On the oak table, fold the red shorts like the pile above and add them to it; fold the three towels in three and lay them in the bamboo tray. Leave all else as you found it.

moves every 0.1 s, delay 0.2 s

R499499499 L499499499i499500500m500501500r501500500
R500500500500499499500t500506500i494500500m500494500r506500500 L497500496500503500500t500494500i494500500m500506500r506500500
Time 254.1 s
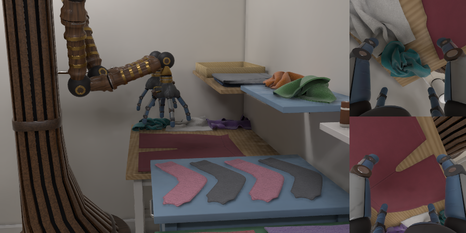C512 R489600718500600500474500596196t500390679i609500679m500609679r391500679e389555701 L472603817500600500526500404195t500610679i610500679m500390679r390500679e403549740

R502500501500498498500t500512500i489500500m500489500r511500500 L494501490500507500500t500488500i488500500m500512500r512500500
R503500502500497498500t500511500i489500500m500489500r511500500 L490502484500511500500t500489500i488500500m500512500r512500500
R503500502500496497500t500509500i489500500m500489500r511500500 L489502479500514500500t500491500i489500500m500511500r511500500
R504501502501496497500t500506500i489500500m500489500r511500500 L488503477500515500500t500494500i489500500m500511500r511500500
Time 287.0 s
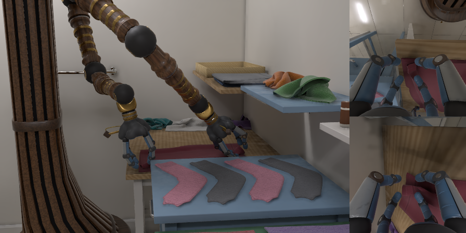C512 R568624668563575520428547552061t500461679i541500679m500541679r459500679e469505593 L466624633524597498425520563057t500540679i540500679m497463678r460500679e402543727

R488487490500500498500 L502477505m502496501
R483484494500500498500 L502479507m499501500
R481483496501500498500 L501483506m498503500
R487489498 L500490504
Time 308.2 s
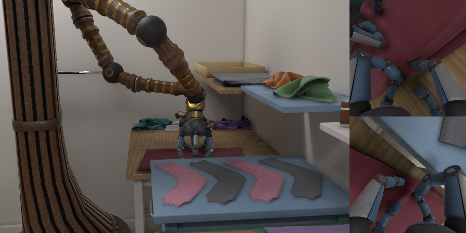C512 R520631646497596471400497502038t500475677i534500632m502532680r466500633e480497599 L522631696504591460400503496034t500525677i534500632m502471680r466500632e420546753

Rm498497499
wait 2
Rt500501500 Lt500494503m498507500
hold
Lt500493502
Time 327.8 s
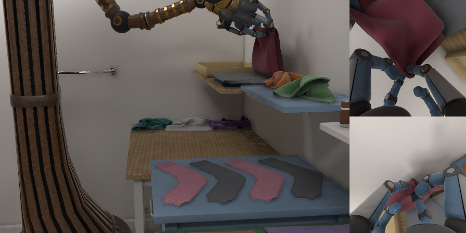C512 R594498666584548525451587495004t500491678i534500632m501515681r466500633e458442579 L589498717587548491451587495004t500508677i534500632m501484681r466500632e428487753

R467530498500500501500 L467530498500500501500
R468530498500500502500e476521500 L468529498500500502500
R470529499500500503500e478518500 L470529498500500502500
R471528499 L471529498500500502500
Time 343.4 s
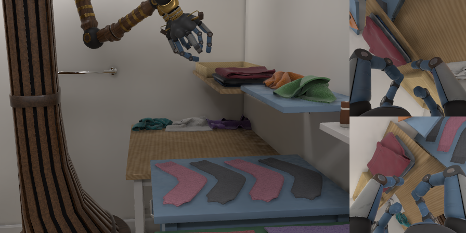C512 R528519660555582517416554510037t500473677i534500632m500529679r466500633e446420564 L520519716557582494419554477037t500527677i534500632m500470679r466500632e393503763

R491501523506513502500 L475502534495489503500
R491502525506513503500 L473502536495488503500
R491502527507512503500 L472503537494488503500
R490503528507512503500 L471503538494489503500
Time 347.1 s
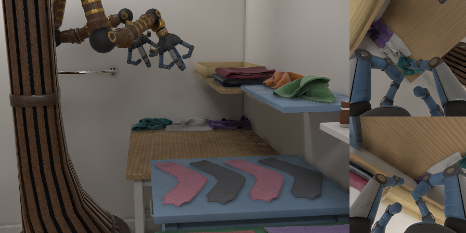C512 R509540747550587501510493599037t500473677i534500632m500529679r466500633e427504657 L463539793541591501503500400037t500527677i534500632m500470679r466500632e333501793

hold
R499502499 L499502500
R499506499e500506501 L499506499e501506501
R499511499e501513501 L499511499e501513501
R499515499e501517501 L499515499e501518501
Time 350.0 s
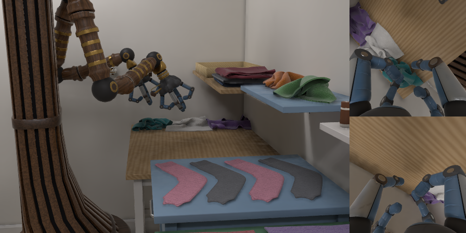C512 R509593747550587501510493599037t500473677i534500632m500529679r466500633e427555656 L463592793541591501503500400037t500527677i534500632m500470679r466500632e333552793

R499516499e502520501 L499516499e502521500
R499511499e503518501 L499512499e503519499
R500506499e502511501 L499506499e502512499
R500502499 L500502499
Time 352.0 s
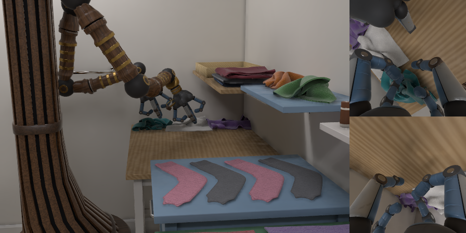C512 R527616783550587505499495600037t500473677i534500632m500529679r466500633e461551680 L479613800540592504502504400037t500527677i534500632m500470679r466500632e349569789

R518514530502496500500 L512512506501500500500
R516512524501496500500 L509512505502500500500
R514511518501497501500 L506513504
R513511513501498502500 L504515504
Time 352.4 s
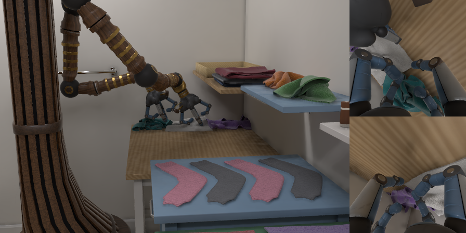C512 R536623798549587508494495600037t500473677i534500632m500529679r466500633e467542696 L485619803539592505502505400037t500527677i534500632m500470679r466500632e355570788

R512512510501499502500 L503516504
R512512510501499502500 L503517503
R511511509500499502500 L503516503
R509509507500499502500 L503514503
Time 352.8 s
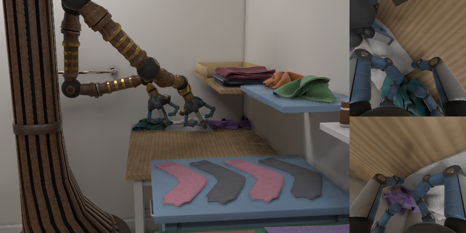C512 R542629804546588509492494600037t500473677i534500632m500529679r466500633e469536706 L487626805539592506502505400037t500527677i534500632m500470679r466500632e356570787

R506506504501499502500 L501511502
R504503502501499502500 L500507500
Rt500501498 L500503499
R500503499t500502497
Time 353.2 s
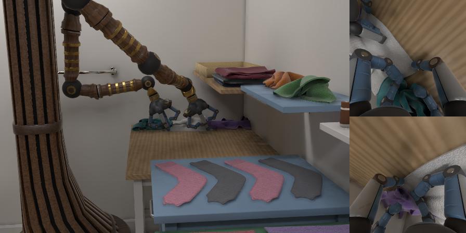C512 R545631807543590509491494599035t500474676i534500632m499529679r466500633e469531714 L488631806539592506502506400036t500527677i534500632m501471679r466500632e357570787

Rm501501500
Rt500503497
Rt500503497
Rt500502498
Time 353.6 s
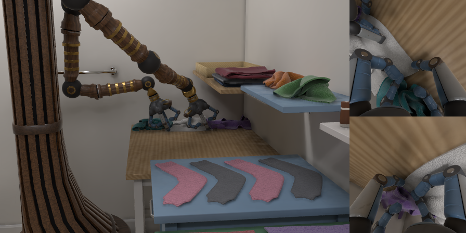C512 R545632808543590510491493599031t500477673i534500632m499527678r466500633e469531714 L488631806539592506502506400036t500527677i534500632m501471678r466500632e357570787

Rt500500501
hold
Rt500498502
Rt500498502
Lt500493500m499507500
Rt500501498 Lt500494504
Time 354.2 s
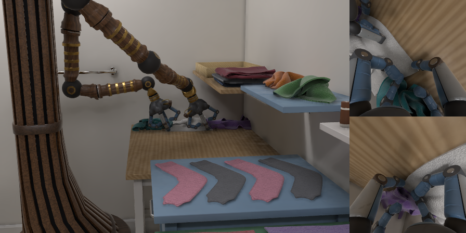C512 R545632808543590510491493599031t500476674i534500632m499527678r466500633e469531714 L488631806539592506502506400036t500527677i534500632m501471678r466500632e357570787

Lt500494504
Lt500493502m499507500
Lt500488498m499507500
Rt500500501 L499503500t500486495
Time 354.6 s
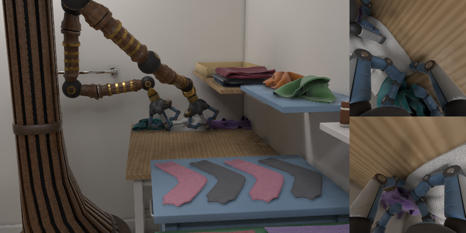C512 R545632808543590510491493599030t500477672i534500632m499527678r466500633e469531714 L488631806539592506502506400022t500519680i534500632m501477679r466500632e357570787

Rt500499502 Lm498507500
Rt500498503 Lm498507499
Lm498507499
Rt500502498 Lm498509497
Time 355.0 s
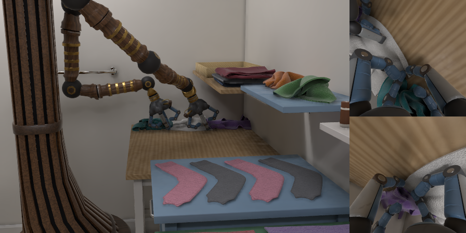C512 R545632808543590510491493599031t500476674i534500632m499527677r466500633e469531714 L488631807539592506502506400002t500506676i534500632m502483680r466500632e357570787

Rt500501497 Lm498510497
Lm498510496
Rt500501499
Rt500500501
Rt500506504m501493500
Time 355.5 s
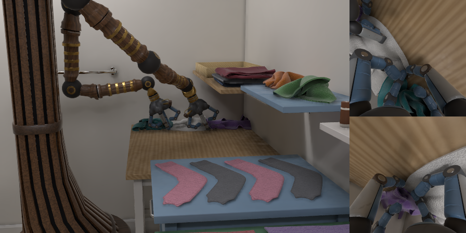C512 R545632808543590510491493599030t500477672i534500632m499527677r466500633e469531714 L488631807539592506502506400002t500507677i534500632m502486680r466500632e357570787

Rt500506504
Rt500506504
R500501496t500509501m502493500
Rt500509501m501493500
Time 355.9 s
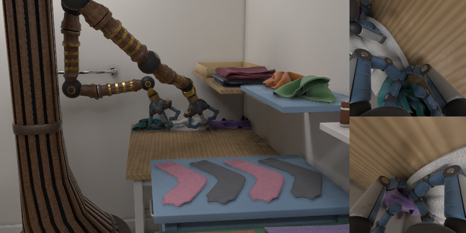C512 R545632808543590510491493599019t500484676i534500632m499522678r466500633e469531714 L488631807539592506502506400002t500507677i534500632m502486680r466500632e357570787

Rt500510499
R499502497t500512497m501493499
Rt500516493m501493499
Rt500509495
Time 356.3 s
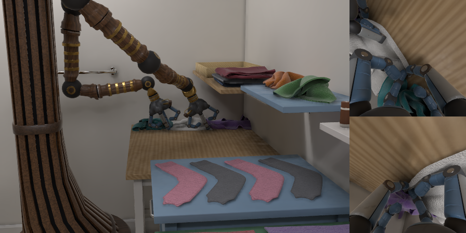C512 R545632808543590510491493599004t500494677i534500632m498517679r466500633e469531714 L488631807539592506502506400002t500507677i534500632m502486680r466500632e357570787

Rt500503497m501492498
Rt500501498m501491497
Rm502491497
Rm502490496
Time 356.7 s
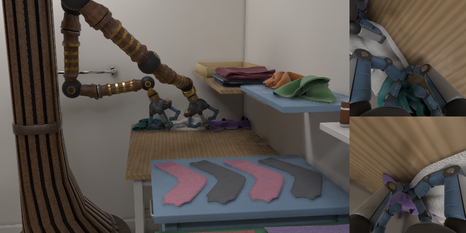C512 R545631808543590511491493599003t500493678i534500632m498516680r466500633e469531714 L488631807539592506502506400002t500507677i534500632m502486680r466500632e357570787

R500503495499502500500 L499502497
R501502493499505500500t500507495 L499502494500500500500
R501501489499507500500 L500501490
R501500484 L500499485501500500500
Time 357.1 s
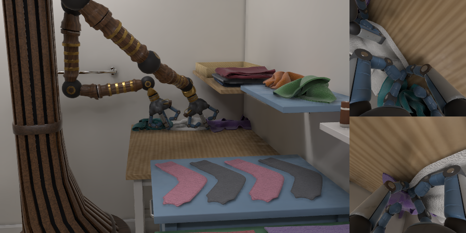C512 R545631808544590509494493600003t500492678i534500632m499514680r466500633e469531715 L488631806540592507502506400002t500507677i534500632m502486680r466500632e357570787

R501498479500502499500t500506496 L501497481
R501496475501501499500t500505497e506513469 L501495478
R501495473m501491496 L501494475501500501500
R501494472501501500500t500505497 L500494475502501501500
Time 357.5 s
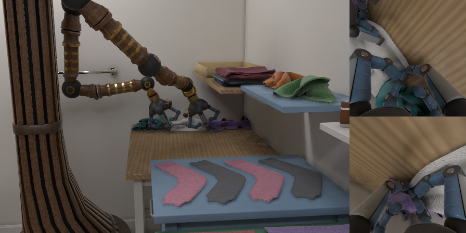C512 R546630800545589508498492600003t500491678i534500632m499514680r466500633e470536705 L489630799540592507502507400002t500507677i534500632m502486680r466500632e357570787

R501493473502501499500 L501493475e504500502
R501493473502501499500t500505497 L501493475501501500500
R501494474 L501494475502501500500
R501495473501502500500 L500494477502502500500
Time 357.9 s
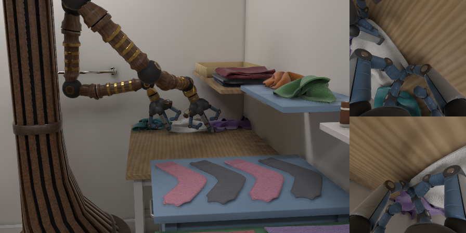C512 R546628789545589509499490599003t500491678i534500632m499514680r466500633e470542690 L489627788539592509501510400002t500507677i534500632m502486680r466500632e357570787

R500494471502503500500 L500494478502503500500
R498495468503504500500 L498495477502504500500
R497495466503506500500 L497494477503505500500
R496494464502507500500e484514473 L496494477503507500500
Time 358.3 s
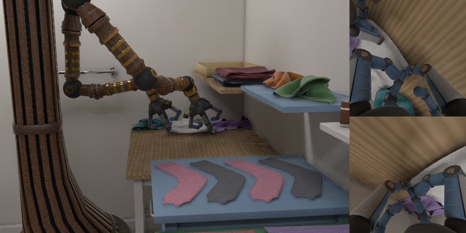C512 R546625776546588511503487599003t500491678i534500632m499514680r466500633e465549678 L489625778539591511497513401002t500507677i534500632m502486680r466500632e358570787

R494494464502508499500e482513475 L496494479503508499500
R494494464503509499500 L495494481503509499500
R493493466503510500500 L495493483503509500500
R493492468502510500500 L495492487503509500500
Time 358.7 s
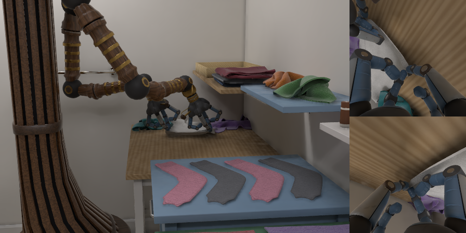C512 R544623761547588510514482597003t500491678i534500632m500514680r466500633e455556666 L487623769541590510485518403002t500507677i534500632m502486680r466500632e357570787

R492492470502510499500 L496491489502509499500
R490491472502510499500 L495491492502510499500
R488489473502511500500 L494489494503511499500
R486488472503513501500 L493487496503512500500
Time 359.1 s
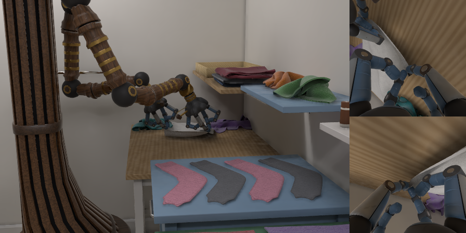C512 R541619747549587507528477593003t500491678i534500632m500514680r466500633e442562660 L486619764543590508472522407002t500507677i534500632m501486680r466500632e356570788

R483487471503514502500 L493486497503514500500
R481485472504514503500 L494485499503515499500
R480484473504515503500 L495484500503515499500
R479483473504515503500 L496484501503515499500
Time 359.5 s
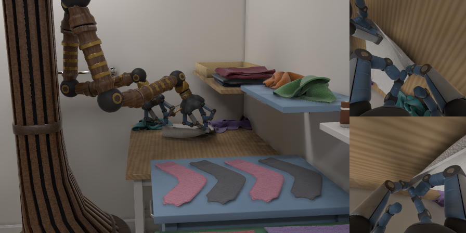C512 R534613735547588503546473585003t500491678i534500632m501514680r466500633e427567661 L483613763545589503453527416002t500507677i534500632m501486680r466500632e353569790

R479483474505515503500 L498483501503515499500
R480483477505515503500 L500482502504515499500
R481483479505514503500 L502483503504515500500
R482484482506513503500 L504483504503514499500e509502502
